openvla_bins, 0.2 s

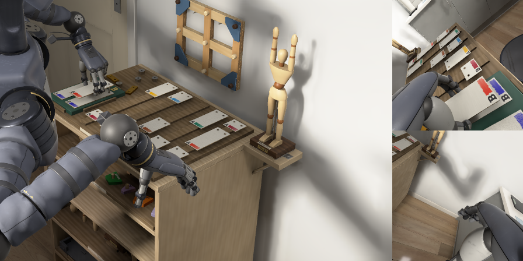R -71 136 1394, -3 85 53, 84 -26 48, 96, tips 15 -12 123, 21 106 124, 4 106 125, -13 107 122, -28 104 102. L -348 -144 2184, -4 85 53, -68 -41 61, 51, tips 15 -14 124, 23 -80 125, 6 -80 125, -10 -43 56, -22 -42 51. Base. Camera 1109, 4 -85 -53

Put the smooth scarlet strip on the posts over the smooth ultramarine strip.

128 128 128 128 128 128 255 128 128 128 128 128 128 128 128 128 128 128 128 128 128 128 128 135 132 128 128 128 97 128 128 128 128 128 128 128 128 128 128 128 128 128 128 128 128 128 128
